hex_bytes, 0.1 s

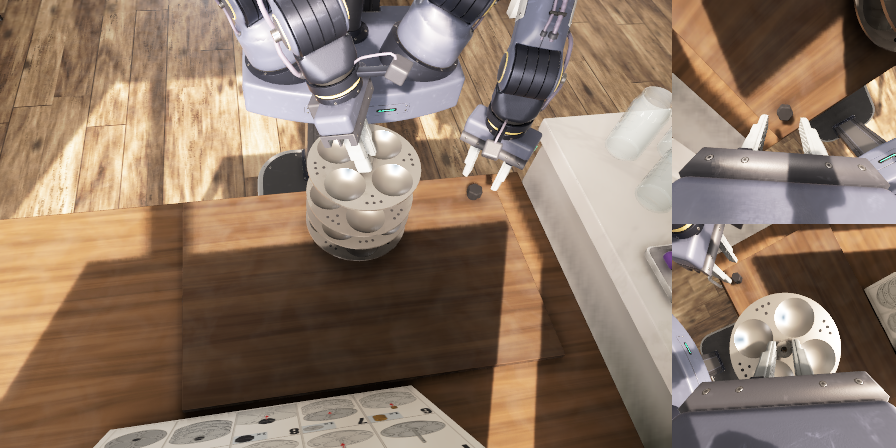R 73 557 503, 37 93 -9, -23 0 -97, 22. L 295 681 581, 0 100 0, -83 0 56, 44. Base. Camera 754, 5 82 57, 100 -6 0

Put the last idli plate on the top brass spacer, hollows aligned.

7FD7FA802800800800DF880380180B800800800994800800800
